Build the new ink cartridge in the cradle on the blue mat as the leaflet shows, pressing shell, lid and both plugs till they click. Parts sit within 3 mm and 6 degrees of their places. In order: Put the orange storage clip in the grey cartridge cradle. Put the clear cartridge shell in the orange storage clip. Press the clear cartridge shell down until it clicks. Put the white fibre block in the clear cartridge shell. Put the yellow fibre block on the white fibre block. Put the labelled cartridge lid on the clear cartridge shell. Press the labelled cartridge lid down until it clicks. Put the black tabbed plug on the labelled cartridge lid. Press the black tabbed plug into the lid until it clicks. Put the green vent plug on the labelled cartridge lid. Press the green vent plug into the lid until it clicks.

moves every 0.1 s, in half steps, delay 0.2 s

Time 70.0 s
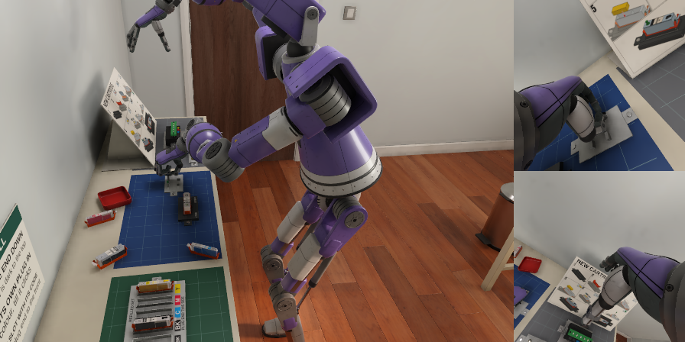C532 R411583587500600500401500483096t515488623i521606624m504606625r487607622e500543627 L426684544493600499598507517000t518463606i519448607m506456570r490460562e481628478

L511462482502500500500m500500497e489492468
L520478467504500501500e498502453
L530494454504500499500i500503499m500499498r500499499e506512440
L539500438506500499500t501497498e513518423
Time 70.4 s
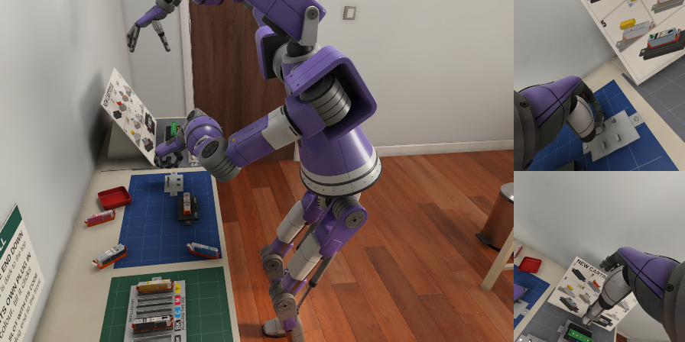C532 R411584587500600500401500483096t515488623i521606624m504606625r487607622e500543627 L427676542493600500598507517000t517463606i520448607m506456566r490460559e479627472

L548504423506500499500t501497499i500502499e522520406
L553502414508502501500m500500499r499499499e530516398
L556502412508500501500e538510395
L553502416508500499500i500503499e541506404
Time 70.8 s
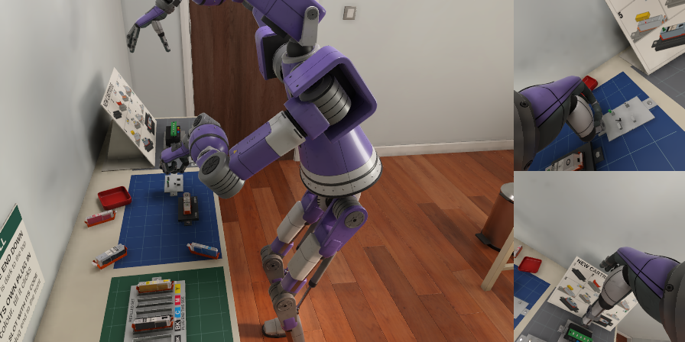C532 R411584587500600500401500483096t515488623i521606624m504606625r487607622e500543627 L436676528493600505598507517000t518461605i519449607m506455565r490459558e484630453

L542500430506500499500e538500419
L531502449504500499500t500499500i500501500m500500501r500500501e530500444
L520502469i500501500m500500502r500500502e518498465
L509502485t500498499m500500503
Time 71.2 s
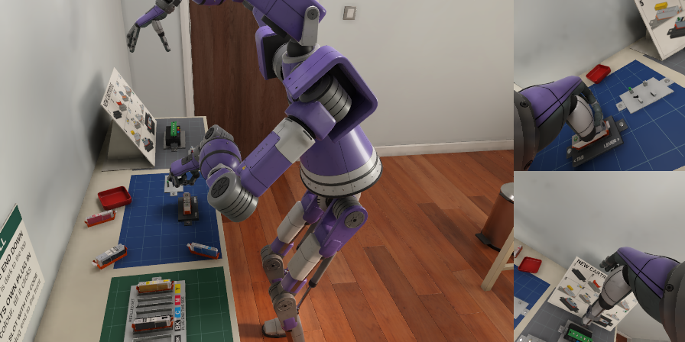C532 R411583587500600500401500483096t515488623i521606624m504606625r487607622e500543627 L446676512492599510598506517000t518461606i519450607m506456564r489458557e492631436

Lr501501502
Lm500500502
hold
L500500502500502500500
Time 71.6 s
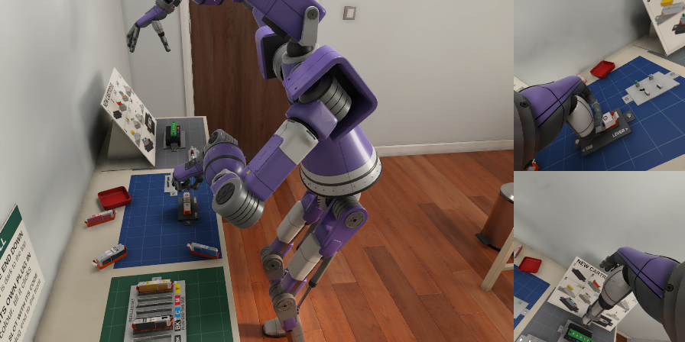C532 R411583587500600500401500483096t515488623i521606624m504606625r487607622e500543627 L448676509492599511598506517000t517461606i519449608m506456567r490459560e493631433

L497500506500508500500t500500499i500498500m500500502r500500502
L494502511498518500500t500505501i499492500r500501504
L487502518498532500500t500508501i498489500m500500502r500501505
L481502525496546501500i498490500m500500502r500501504
L478502533496558501500t500504500i499494500m500500502e474462487
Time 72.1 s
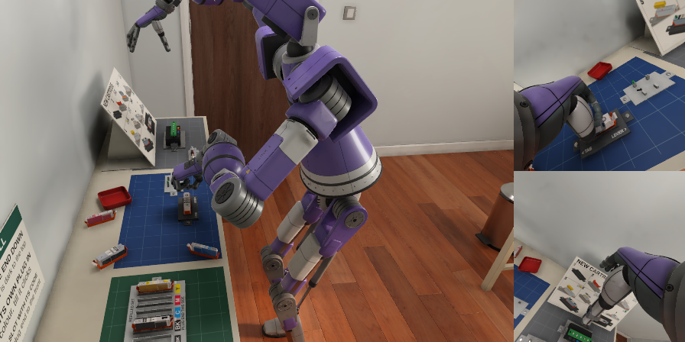C532 R411583587500600500401500483096t515488623i521606624m504606625r487607622e500543627 L447676511494599511600506508000t517463606i519445607m506456569r490459563e491629433

L475502536496566501500m500500502e467454490
L475500538496568501500m500500502e464452496
L475502540496572501500m500500502e459448505
L474502542497572504500m500500502e455442515
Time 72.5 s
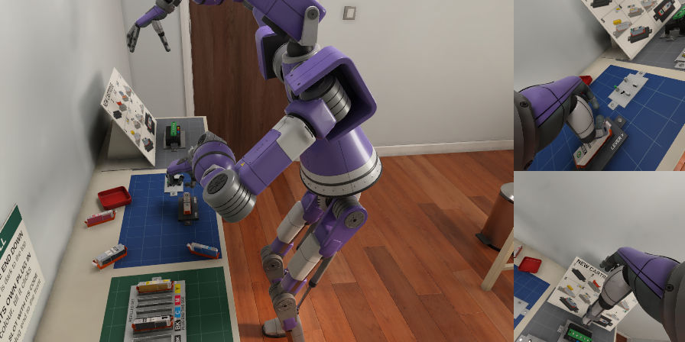C532 R411583587500600500401500483096t515488623i521606624m504606625r487607622e500543627 L443677518497600509594506466007t517469607i518437608m506456571r490460566e485620431

L474500542497570504500
L475500540497568504500m500500502
L477502539499566504500
L478500533500558502500
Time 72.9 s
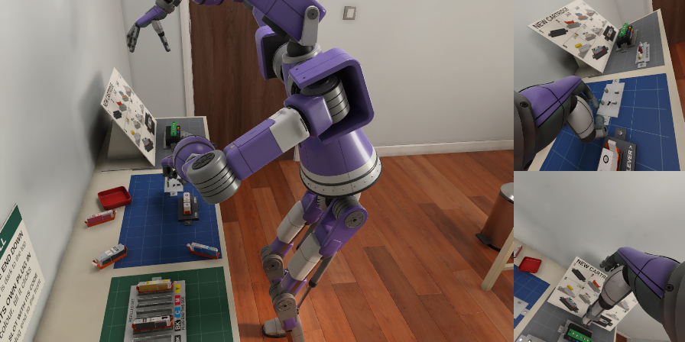C532 R411583587500600500401500483096t515488623i521606624m504606625r487607622e500543627 L438677526499600507564506424008t517469607i518437608m507456573r490460566e474607437

L477500526499550504500
L479502525499544504500e493516539
L486512524500540502500e509556532
L493520519502534502500e511556532
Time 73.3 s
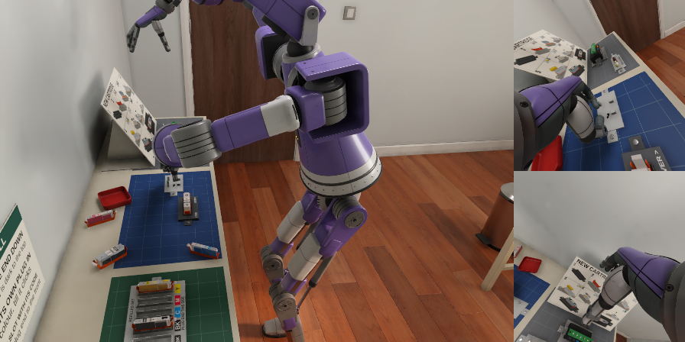C532 R411584587500600500401500483096t515488623i521606624m504606625r487607622e500543627 L432678533499600506529506404008t517469607i518437608m507456575r490460566e468600447

L496524511502522502500e508536526
L497522504
L500514502
hold
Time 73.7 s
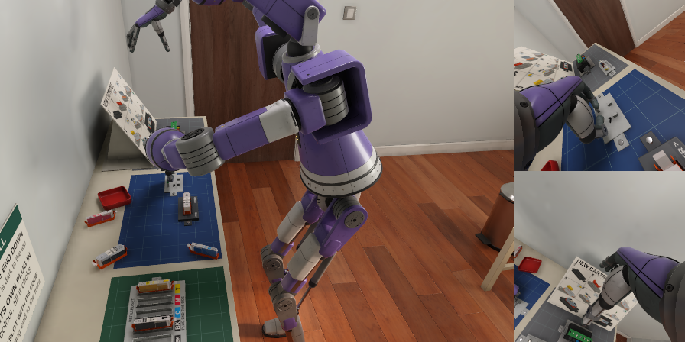C532 R411583587500600500401500483096t515488623i521606624m504606625r487607622e500543627 L431681536499600507509507401008t517469607i518437608m507456575r490460566e470608453

L500500500
hold
L500504498
L500512498500496500500
L502518500500492500500
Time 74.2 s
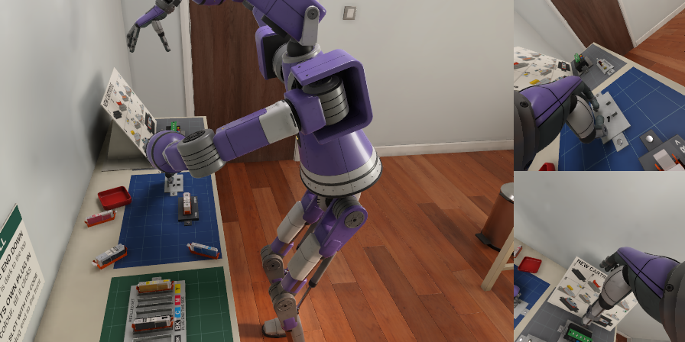C532 R411583587500600500401500483096t515488623i521606624m504606625r487607622e500543627 L431683536499600507509507401008t517469607i518437608m507456575r490460566e470609453

L502522500500492500500
L502522500498494500500
L500520500
L500516500500498500500
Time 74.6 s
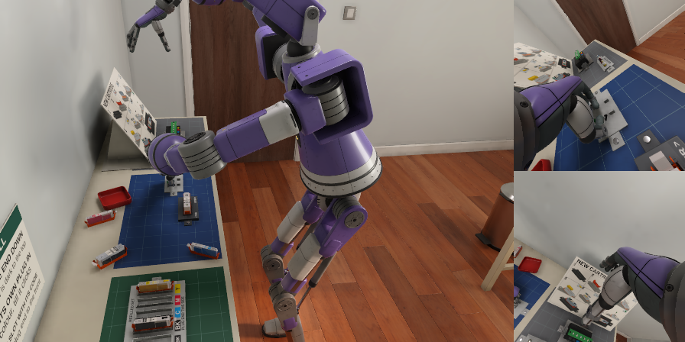C532 R411583587500600500401500483096t515488623i521606624m504606625r487607622e500543627 L431687536499600507514507401008t517469607i518437608m507456575r490460566e471611453

L500514500
L500512500
hold
hold
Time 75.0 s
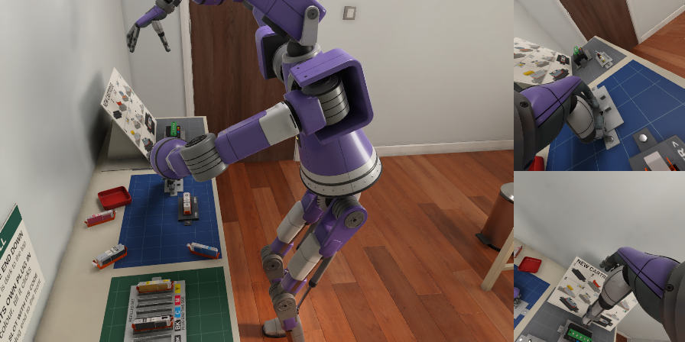C532 R411583587500600500401500483096t515488623i521606624m504606625r487607622e500543627 L431690536499600506515507401008t517469607i518437608m507456574r490460566e472613454

hold
Lt500496500i500504500
Lt500495500
Li500505500
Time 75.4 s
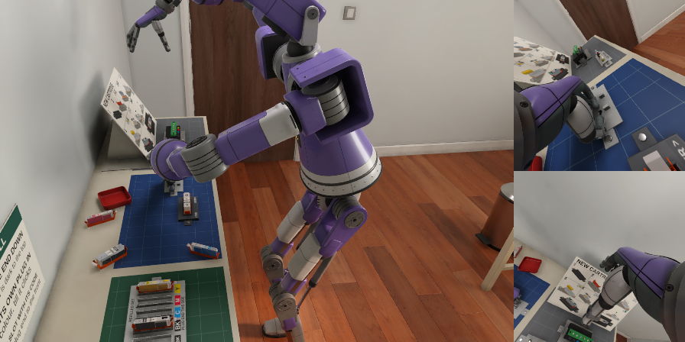C532 R411583587500600500401500483096t515488623i521606624m504606625r487607622e500543627 L431690536499600506515507401007t517468607i518437608m507456575r490460566e472613454

Li500505500
Li500505500
Lt500502499i500501499m500500499
L500498500t501500498m500500497r500499498
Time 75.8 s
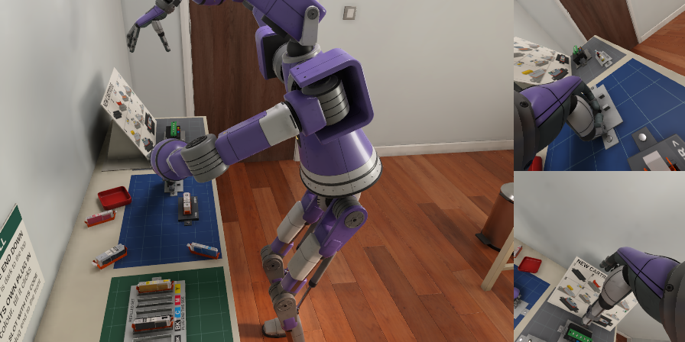C532 R411583587500600500401500483096t515488623i521606624m504606625r487607622e500543627 L431690536499600507515507401001t517465607i518442608m507456575r490460566e472613454

L500492500t501497498i501503498r500500497
L500480500t500498499m500500497
L500468500t500500501i500500501m500500502r500500502
L502464498500494500500t500497501i500503501e487464483
